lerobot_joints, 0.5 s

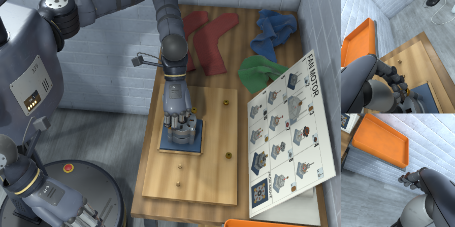R joints 98 76 -65 136 -97 93 -121, 404 -271 277, 0 0 -100, 100 0 0, 96, tips 15 -12 123, 21 106 124, 4 106 125, -13 107 122, -28 104 102. L joints 86 61 -88 122 90 -52 -5, 446 142 122, 1 0 -100, -42 91 0, 0, tips 16 -40 123, 24 -52 125, 6 -55 124, -10 -42 58, -22 -41 52. Torso joints 633. Camera 721 -523 1049, -24 58 -78, 92 38 0
{"right_j1.pos": 98.4, "right_j2.pos": 76.0, "right_j3.pos": -65.2, "right_j4.pos": 136.3, "right_j5.pos": -96.8, "right_j6.pos": 92.7, "right_j7.pos": -121.2, "right_grip.pos": 100, "right_thumb_x.pos": 14.9, "right_thumb_y.pos": -12.0, "right_thumb_z.pos": 123.1, "right_index_x.pos": 21.1, "right_index_y.pos": 105.6, "right_index_z.pos": 124.2, "right_middle_x.pos": 4.0, "right_middle_y.pos": 106.3, "right_middle_z.pos": 125.3, "right_ring_x.pos": -12.5, "right_ring_y.pos": 106.7, "right_ring_z.pos": 121.6, "right_little_x.pos": -28.1, "right_little_y.pos": 104.4, "right_little_z.pos": 102.2, "left_j1.pos": 85.5, "left_j2.pos": 61.2, "left_j3.pos": -88.0, "left_j4.pos": 122.1, "left_j5.pos": 90.1, "left_j6.pos": -52.4, "left_j7.pos": -5.3, "left_grip.pos": 0, "left_thumb_x.pos": 16.0, "left_thumb_y.pos": -39.9, "left_thumb_z.pos": 123.2, "left_index_x.pos": 24.2, "left_index_y.pos": -52.4, "left_index_z.pos": 124.8, "left_middle_x.pos": 6.3, "left_middle_y.pos": -54.7, "left_middle_z.pos": 124.3, "left_ring_x.pos": -10.1, "left_ring_y.pos": -42.2, "left_ring_z.pos": 57.5, "left_little_x.pos": -21.7, "left_little_y.pos": -41.0, "left_little_z.pos": 52.3, "t1.pos": 632.6}

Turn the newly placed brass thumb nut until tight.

{"right_j1.pos": 98.3, "right_j2.pos": 75.6, "right_j3.pos": -65.3, "right_j4.pos": 136.0, "right_j5.pos": -96.9, "right_j6.pos": 92.8, "right_j7.pos": -121.3, "right_grip.pos": 100, "right_thumb_x.pos": 14.9, "right_thumb_y.pos": -12.0, "right_thumb_z.pos": 123.1, "right_index_x.pos": 21.1, "right_index_y.pos": 105.6, "right_index_z.pos": 124.2, "right_middle_x.pos": 3.9, "right_middle_y.pos": 106.3, "right_middle_z.pos": 125.3, "right_ring_x.pos": -12.6, "right_ring_y.pos": 106.7, "right_ring_z.pos": 121.6, "right_little_x.pos": -28.2, "right_little_y.pos": 104.3, "right_little_z.pos": 102.2, "left_j1.pos": 82.7, "left_j2.pos": 58.1, "left_j3.pos": -86.1, "left_j4.pos": 114.6, "left_j5.pos": 104.0, "left_j6.pos": -57.1, "left_j7.pos": -31.5, "left_grip.pos": 0, "left_thumb_x.pos": 18.9, "left_thumb_y.pos": -65.4, "left_thumb_z.pos": 110.7, "left_index_x.pos": 20.4, "left_index_y.pos": -39.4, "left_index_z.pos": 118.8, "left_middle_x.pos": 5.2, "left_middle_y.pos": -43.7, "left_middle_z.pos": 118.2, "left_ring_x.pos": -10.6, "left_ring_y.pos": -42.7, "left_ring_z.pos": 57.1, "left_little_x.pos": -21.6, "left_little_y.pos": -41.6, "left_little_z.pos": 51.5, "t1.pos": 632.1}
